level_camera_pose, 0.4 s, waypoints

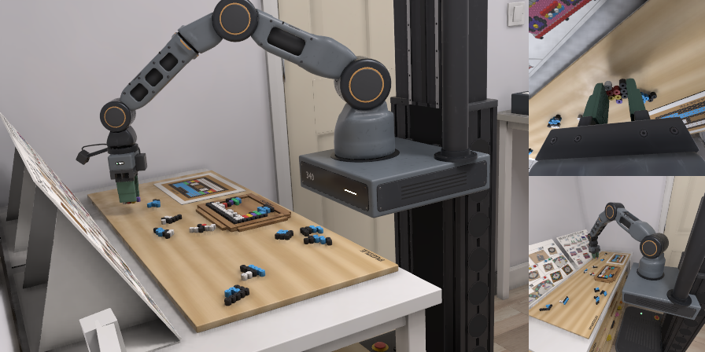R -347 371 1349, -1 100 0, -3 0 100, 29. Base. Camera 1208, -2 25 97, 100 8 0
R413593587499600500497500600029 B500500500

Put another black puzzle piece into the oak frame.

R451592584500600500468500595023
